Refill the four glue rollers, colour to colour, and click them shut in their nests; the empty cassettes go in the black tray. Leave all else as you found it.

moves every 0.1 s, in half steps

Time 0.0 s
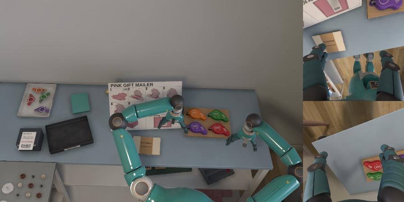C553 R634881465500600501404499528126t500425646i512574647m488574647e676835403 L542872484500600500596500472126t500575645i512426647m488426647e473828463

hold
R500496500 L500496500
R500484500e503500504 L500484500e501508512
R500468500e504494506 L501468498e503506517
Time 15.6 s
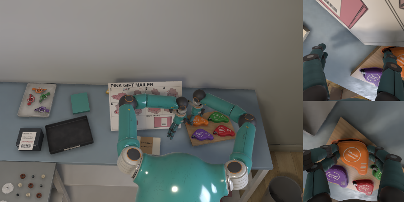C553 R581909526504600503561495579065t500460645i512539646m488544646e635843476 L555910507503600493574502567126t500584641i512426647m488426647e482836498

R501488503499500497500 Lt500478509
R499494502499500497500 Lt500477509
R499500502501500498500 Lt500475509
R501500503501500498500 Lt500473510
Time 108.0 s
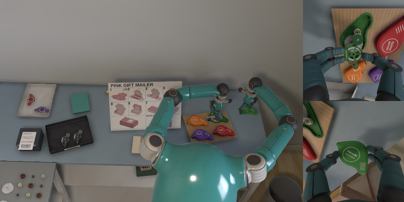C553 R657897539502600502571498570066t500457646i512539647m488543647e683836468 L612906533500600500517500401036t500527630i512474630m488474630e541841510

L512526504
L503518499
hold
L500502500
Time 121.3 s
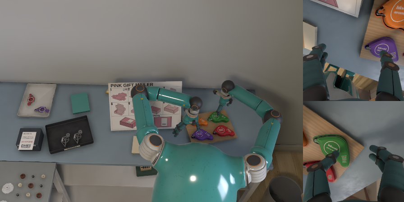C553 R623902542508599509562488578076t500454647i512547647m488547647e668840480 L565898497491599490594512531126t500575646i512426646m488426646e497835514

R500500500t500497499
R500490500
R498482499
R494486495499500502500
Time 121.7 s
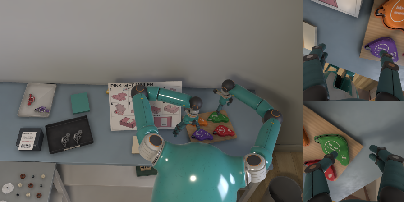C553 R623900542508599510562488577078t500452646i512547647m488547647e668839480 L565898497491599490594512531126t500575646i512426646m488426646e497835514

R487494487496500503500
R471500474493500505500
R458504463489500508500
R463508466489500508500
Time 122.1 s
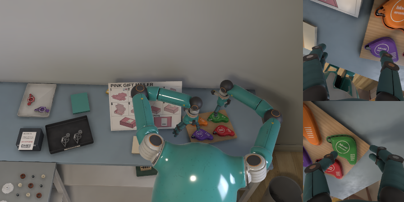C553 R619899538505600506562492578078t500452646i512547647m488547647e667839480 L565898497491599490594512531126t500575646i512426646m488426646e497835514

R474506476493500505500
R487504487
hold
hold
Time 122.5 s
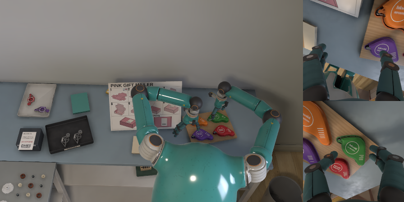C553 R614900533502600502563498578078t500452646i512547647m488547647e667840480 L565898497491599490594512531126t500575646i512426646m488426646e497835514

hold
hold
R506502505
R516504513503500499500
R534508522506500496500
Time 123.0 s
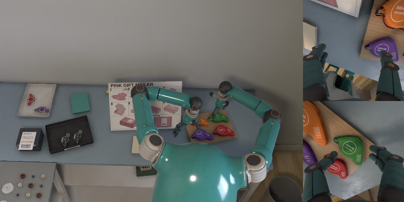C553 R616900535502600503562496578078t500452646i512547647m488547647e667840480 L565898497491599490594512531126t500575646i512426646m488426646e497835514

R546510530508500493500
R549510531508500493500
R544510529508500493500
R529512519
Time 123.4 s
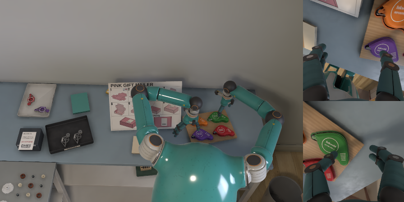C553 R626903542507599509562489578078t500452646i512547647m488547647e669840479 L565898497491599490594512531126t500575646i512426646m488426646e497835514

R513514509504500497500
R506520505
R504524504
R503534504t500502500
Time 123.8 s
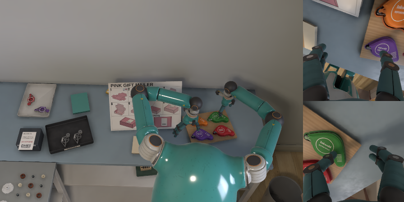C553 R628904543507599510562488577080t500450645i512547647m488547647e669841478 L565898497491599490594512531126t500575646i512426646m488426646e497835514

R504540504
R505544503t500504501
R505546503
R505548503t500505502
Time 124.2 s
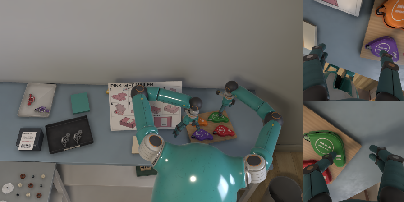C553 R628906543504600507562492578081t500449644i512547647m488547647e669842479 L565898496491599490594512531126t500575646i512426646m488426646e497835514

Rt500506502
R503532499
R499514497t500507503
R499494497
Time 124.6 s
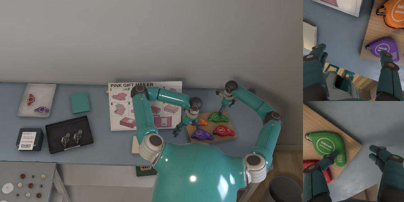C553 R627905543505600506562492578078t500452646i512547647m488547647e669842479 L565898497491599489594512531126t500575646i512426646m488426646e497835514

R499480497t500505502
R501480498t500504501
R498488499t500498499
R498498499t500496499
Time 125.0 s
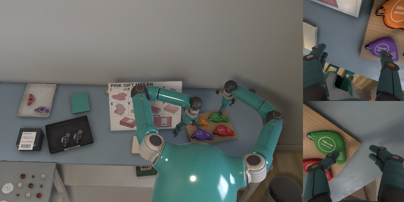C553 R627902542508599510562488577075t500455646i512547647m488547647e670840478 L565898497491599490594512531126t500575646i512426646m488426646e497835514

hold
R500500500
R500490500 L504502500
R501482498 L512502499
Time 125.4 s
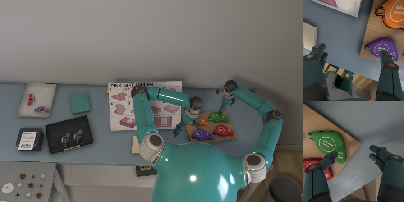C553 R627900542508599510562487577078t500452646i512547647m488547647e670839478 L566898497491599490594512531126t500575646i512426646m488426646e497835514

R499484493499500502500 L521502499
R496492482 L530504499
R490498462496502503500 L540504500
R486502439494502504500 L550504498
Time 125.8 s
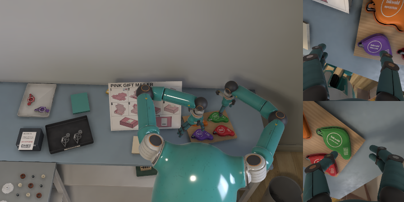C553 R626899538507599509563489577078t500452646i512547647m488547647e672838477 L572899497491599489594512531126t500575646i512426646m488426646e504836515

R481504414494502504500e535494475 L555504498
R475504398493502505500 L555504498
R477504403493502505500 L545504500
R480506416493502505500 L534504499
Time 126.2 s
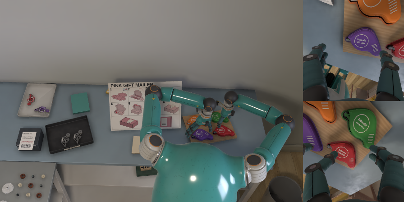C553 R621899515503600504564495576078t500452646i512547647m488547647e680837471 L584899497491599489594512531126t500575646i512426646m488426646e515837516

R485504441494502504500 L522502500
R491502464496502503500 L513502500
R495500484 L506502501
R499500497497500501500
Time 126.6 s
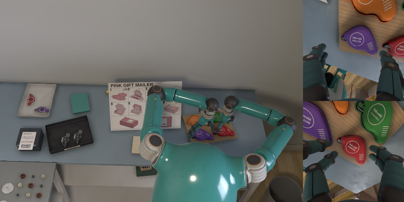C553 R619900508501600502565498576078t500452646i512547647m488547647e683838469 L587900497491599489594512531126t500575646i512426646m488426646e519837516

hold
R500500500
hold
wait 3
R499512502 L504504502
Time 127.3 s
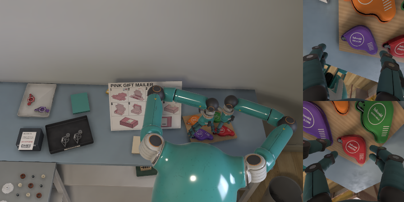C553 R619900508501600501565498576078t500452646i512547647m488547647e682838469 L587900497491599490594512531126t500575646i512426646m488426646e519838516

R499524502 L507506504
R502538501500498500500 L513512505500498500500
R501544503 L517514506
R501538503 L515512505
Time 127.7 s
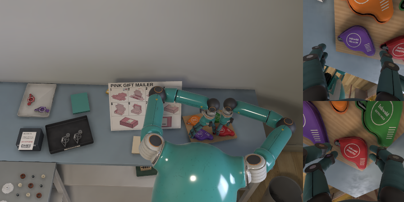C553 R619907509501600501564498577078t500452646i512547647m488547647e682842469 L589902498491599489594512532126t500575646i512426646m488426646e521839515

R502524501 L509506504
R501512498 L504504502
hold
L500500500
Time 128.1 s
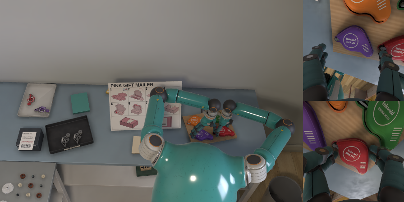C553 R619910509501600501564499577078t500452646i512547647m488547647e682843469 L591903498491599489594512532126t500575646i512426646m488426646e522839515

R500504500t500499500
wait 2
Rt500505500i500496500m500495500 L500504500
R500502500 L500508500
Rm500495500 L500508500
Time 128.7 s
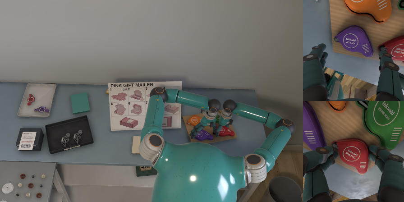C553 R619910509501600501564499577076t500453646i512546647m488545647e682844469 L590903498491599489594512532126t500575646i512426646m488426646e522840515

Ri500495500m500501500 L501508503
Rt500505500i500495500m500501500 L501508503
Ri500495500 L500508500
Rt500505500i500495500 L500506500
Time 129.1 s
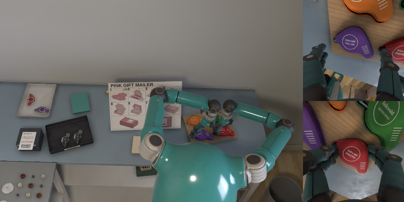C553 R619910509501600501564499577071t500456645i512542647m488545647e682844469 L591905498491599489594512532126t500575646i512426646m488426646e522841515

R500502500t500505500i500500499 L500508500
Rt500501500 L496514498
Rt500510499i500493499m500492500 L491520496
R500502500t500519497i500484498m500485499 L487526495
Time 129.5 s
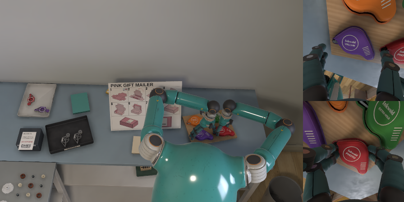C553 R619910509501600501564499577069t500457645i512542646m488545647e682843469 L590907498492599490594511532126t500578645i512426646m488426646e521842515

Rt500526495i500479498m500480498 L487532495t500497501
Rt500524495i500480497 L486536497t500494502
R501500503501500498500t500525495i500478497m500478497 L486540497t500491503
R503498504 L487542498t500488505
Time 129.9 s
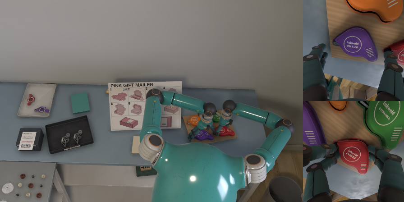C553 R619910509502600502564498577066t500460645i512540646m488544647e682843469 L588909497498600492595505532126t500585640i512426646m488426646e517844515

R504496506501500498500 L490540497494498517500t500485507
R505492507502500496500 L492540498t500482508
R504490506502500496500 L491538500t500479509
R503490504502500496500 L491538500t500476510
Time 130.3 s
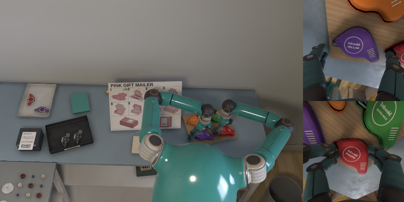C553 R619909509504600503564496577065t500459645i512539646m488543647e681843470 L588910497501600493595501532126t500587639i512426646m488426646e515844515

R503496504 Lt500473511
R503496504499500497500 Lt500471512
R501496503499500497500 Lt500469512
R501498503501500498500 Lt500468512
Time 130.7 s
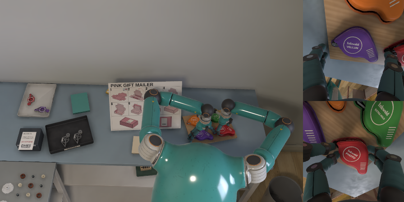C553 R620907509506600503564494577065t500459645i512539646m488543647e681842470 L588910497502600494595500532126t500585641i512426646m488426646e515844515

R503498504 Lt500467511
R503498504 Lt500465511
Lt500464511
Lt500463510
Lt500462510
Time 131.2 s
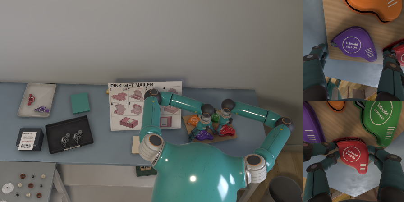C553 R620907509506600503564493577065t500459645i512539646m488543647e681842470 L589910497503600494595499532126t500582643i512426646m488426646e515844515

Lt500461510
Lt500460509
R500500504 Lt500460509
Lt500460509
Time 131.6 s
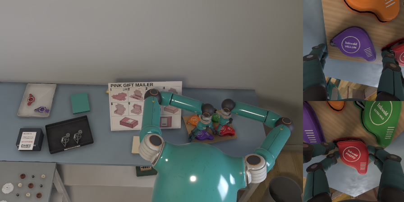C553 R620907509506600503564493577065t500459645i512539646m488543647e681842470 L589910497503600494595499532126t500578644i512426646m488426646e515844515

R502500505 Lt500461508
hold
hold
hold
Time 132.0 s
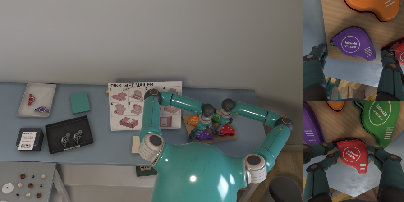C553 R620907510506600503564493577065t500459645i512539646m488543647e680842470 L589910497503600495595499532126t500577645i512426646m488426646e515844515

R501490503t500522496i500483498m500483498 L479540496t500479503i500509500m500509500
R503476504t500519497i500485498m500485498 L481536497t500483501i500513500m500513500
R513464505t500516498i500487499m500487499 L489522499t500483502i500512500m500512500
R529460508t500515498m500488499 L501504503t500478504i500511500m500511500
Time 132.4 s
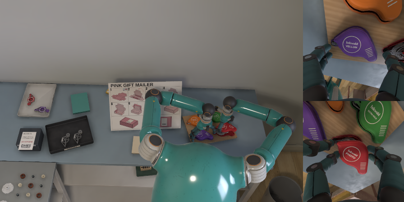C553 R622901510506600503564493577066t500459645i512540647m488543647e681839470 L589909497499600493595503532123t500579641i512439647m488439647e516844515

R564470515499500502500t500514498i500488499m500489499 L508486506t500480506i500512500m500512500
R592488517498500504500t500513498i500489499m500490499 L509472504t500491505i500512500m500512500
R609496519497500505500 L508470502t500500502i500511500m500512500
R615496520497500505500t500512498 L504474500i500512495m500512495
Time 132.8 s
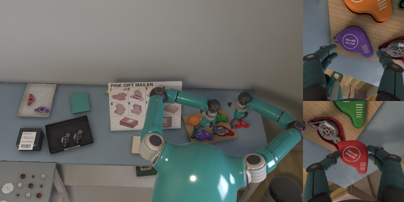C553 R639897514504600503564496577066t500458645i512540647m488544647e691835460 L591904498492599490594511532099t500567646i512451647m488451647e522841515

R609498519498500504500i500490499m500491499e535484453 L502478501498504504500i500512491m500512490
R595498516499500502500t500512499 L504480502500510500500i500513485m500513485
R567498514499500502500 L510488503500520500500t500491500i500501500m500501500
R541502507 L517498506501532498500t500485501i500501501m500500502
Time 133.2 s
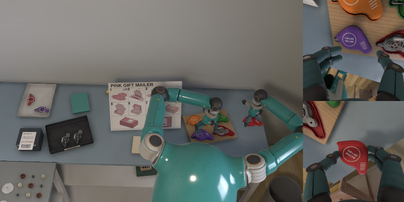C553 R660896517501600501564498577067t500458645i512540647m488543646e697833452 L592900499490599491597511521083t500564646i512464638m488464638e524838515

R519502503 L527504509502548496500t500487500i500503495m500503495
L532506512502562496500t500484499i500503493m500503493
L538506513503568495500t500484493i500502493m500502493
L540506514503570495500t500486491i500501497m500501497
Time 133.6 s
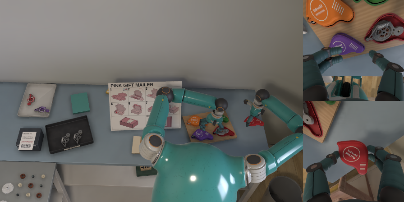C553 R662896518501600501564498577067t500458645i512540647m488543646e697833451 L600901501491600497597508475059t500544643i512467632m488467632e531838514

R499502502 L538506514503572495500t500489489
L538506514501574494500t500493492
R500502500 L539506515499574493500t500496495
L540506514498574495500t500497495
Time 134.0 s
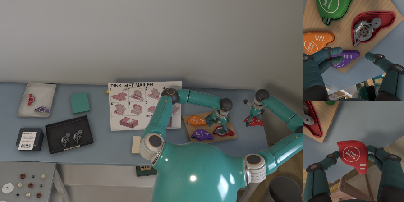C553 R662897518501600501564498577067t500458645i512540647m488543646e697833451 L609902505495600501569504428049t500535633i512469631m488469631e537838512

L538506513498572495500t500497496
L536504514496568494500t500499501i500502499m500502499
L531504514496560494500t500500501i500501500m500501500
L526504511497548496500t500500501i500501500
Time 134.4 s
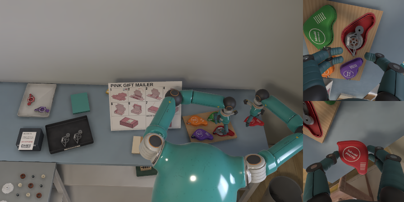C553 R662897518502600501564498577067t500458645i512540647m488543646e697833451 L616903508499600501528501404047t500533631i512470630m488470630e542839510

L517504506499534497500t500499498i500499500m500499500
L510502503499520497500
L504500500500510500500
L502500501
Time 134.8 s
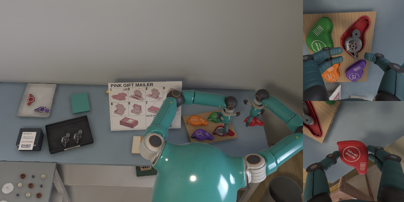C553 R662897518501600501564498577067t500458645i512540647m488543646e697833451 L618903508500600500514500401046t500532630i512469630m488469630e544839510

L500502500500500500500
hold
hold
L500500500
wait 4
R499500497
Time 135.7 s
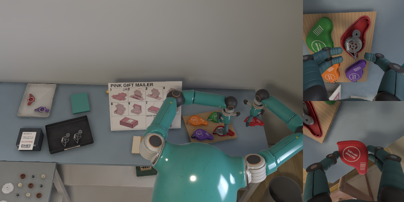C553 R662897518501600501564498577067t500458645i512540647m488543646e697833451 L618903508500600500514500401046t500532630i512469630m488469630e544839510

hold
hold
hold
L502512501500498500500
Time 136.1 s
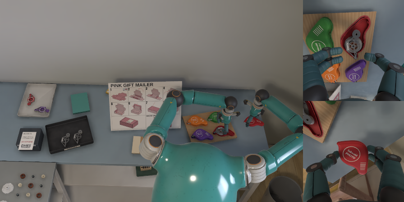C553 R662897517501600501564498577067t500458645i512540647m488543646e697833451 L618903508500600500514500401046t500532630i512469630m488469630e544839510

L504526502500496500500
L505538503500496500500
L504540504500496500500
L503534504
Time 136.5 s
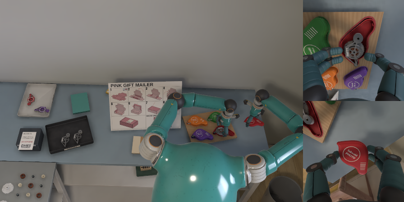C553 R662897517501600501564498577067t500458645i512540647m488543646e697833451 L619910509500600500517500401046t500532630i512469630m488469630e545843509

L502524501
L500512500
hold
hold
Lt500497500i500504500m500504500
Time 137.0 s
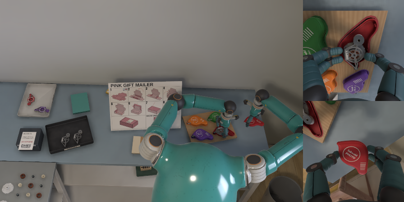C553 R662897517501600501564498577067t500458645i512540647m488543646e697833451 L619913509500600500517500402046t500532630i512469630m488469630e545845508

Lt500496500i500505500m500505500
Lt500495500
Lt500495500i500505500m500505500
Lt500501500i500505500m500505500
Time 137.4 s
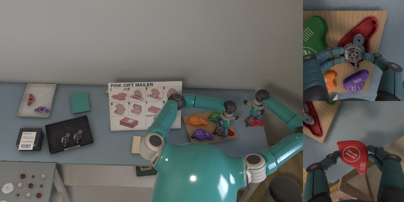C553 R662897517501600501564498577067t500458645i512540647m488543646e697833451 L619913509500600500517500402038t500528630i512474631m488473630e545845508

Lt500500499i500501500m500501500
Lt500497498i500501499m500501499
hold
L500500500t500495499i500502499m500502499
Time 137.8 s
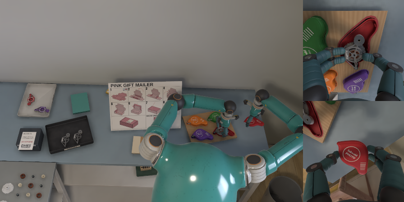C553 R662897517501600501564498577067t500458645i512540647m488543646e697833451 L619913509500600500517500402036t500527629i512474630m488474630e545845508

L500490500t500497500
L500474500m500503500
L498448499
L492432498500498500500i500503500
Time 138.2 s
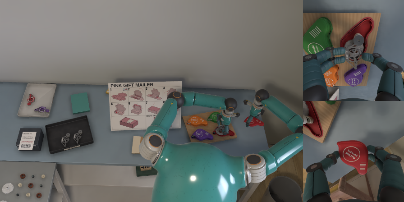C553 R662897517501600501564498577067t500458645i512540647m488543646e697833451 L619905509500600500518500402035t500527629i512475630m488474630e545841509

L470438498500494500500t500497499
L441456497500490500500
L410478497500486500500
L387494497499482502500
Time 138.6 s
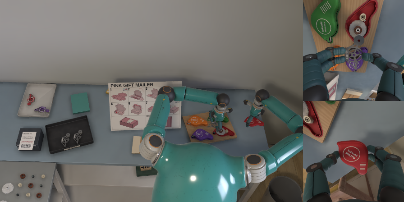C553 R662897517501600501564498577067t500458645i512540647m488543646e697833451 L607897508500600501525501403035t500527629i512475631m488475631e532836513

L377500496497478501500e382492517
L375502495497478501500
L373502494499478502500
L375502495499478502500
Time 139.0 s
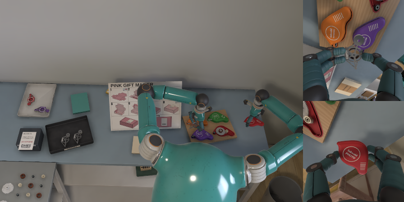C553 R662897517501600501564498577067t500458645i512540647m488543646e697833451 L579897507500600500540500408035t500527629i512475631m488475631e505834515

L375500495499480502500
L375500495499480502500
L375502495500478500500
L375502495498478499500e380474435
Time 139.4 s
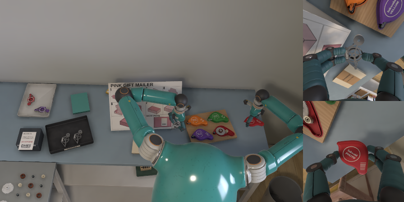C553 R662897517501600501564498577067t500458645i512540647m488543646e697833451 L551897506500600501554500416035t500527629i512475631m488475631e477832507

L375500495497478501500e387466423
L375500495499478502500e393466410
L377500496500480500500e399462398
L375502495500480500500e415454388
